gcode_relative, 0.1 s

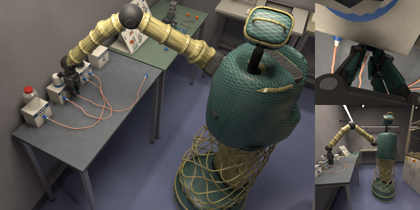R 776 -612 57, 2 -2 -100, -80 -60 0, 14. Camera 932 687 1298, -34 -59 -73, -89 45 5

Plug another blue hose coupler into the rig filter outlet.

G91 G1 X0.7 Y-0.6 Z0.1 A0.0 B0.0 C0.0 S0.0
